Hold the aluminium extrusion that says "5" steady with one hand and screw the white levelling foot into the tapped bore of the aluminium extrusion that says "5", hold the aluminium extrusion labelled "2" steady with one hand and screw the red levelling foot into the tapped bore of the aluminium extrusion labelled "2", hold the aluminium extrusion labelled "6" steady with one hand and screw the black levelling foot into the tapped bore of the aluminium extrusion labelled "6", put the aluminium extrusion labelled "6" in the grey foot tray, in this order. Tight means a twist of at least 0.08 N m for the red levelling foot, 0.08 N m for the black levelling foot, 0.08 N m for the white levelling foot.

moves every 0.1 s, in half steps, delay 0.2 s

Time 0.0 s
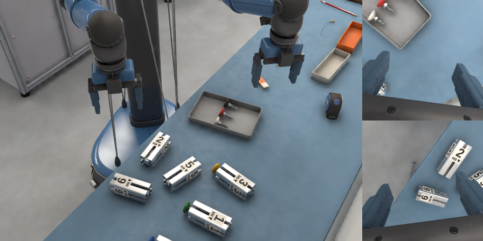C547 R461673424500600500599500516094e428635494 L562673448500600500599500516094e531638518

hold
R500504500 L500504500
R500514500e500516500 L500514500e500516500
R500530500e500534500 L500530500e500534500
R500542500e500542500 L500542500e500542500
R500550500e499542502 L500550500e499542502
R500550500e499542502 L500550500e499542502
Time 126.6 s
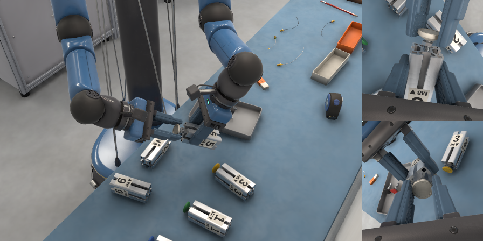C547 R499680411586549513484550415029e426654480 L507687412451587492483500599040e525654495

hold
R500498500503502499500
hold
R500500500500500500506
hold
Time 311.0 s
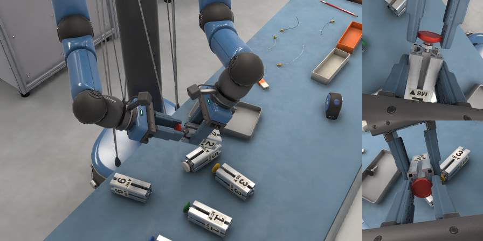C547 R499681411585550514513505401029e427654480 L507687413450586492484500599040e525654495

R500498500600558516500
R500496500578544511500
R500498500536522505500
hold
hold
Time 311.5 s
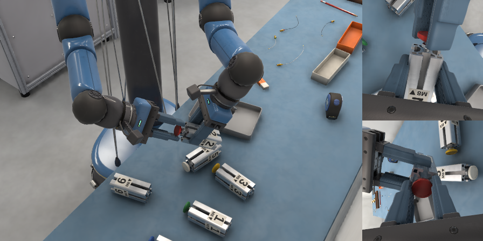C547 R499681411586550514462579452029e427654480 L507687412450586492484500599040e525654494

hold
R500498500500500500506
hold
hold
hold
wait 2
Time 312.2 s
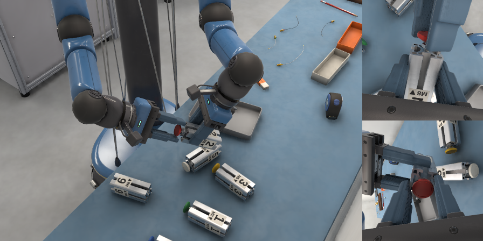C547 R499681411586550514461579453035e427654480 L507687412450586492484500599040e525654495

R501498503477486497500
R501498503436462489500
R499500502409446484500
R497500501402442485500
R500500500400442484500
R500500500401442482500
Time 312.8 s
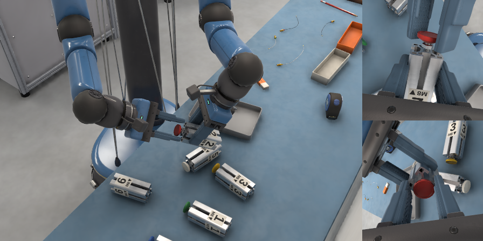C547 R499681411585550514482554418035e427654480 L507687412450586492484500599040e525654495

R499500502400440484500
R499498502400440484500
R502498501400440484500
R500500500400442484500
R500500500401442482500
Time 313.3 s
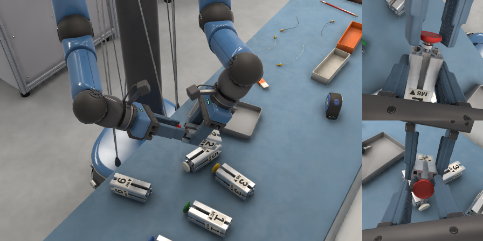C547 R499681411585551515537463415035e427654480 L507687412450586492484500599040e525654495

R499500502400440484500
R500498500398440483500
R500500500400440484500
R500500500400442484500
R499500502400442484500
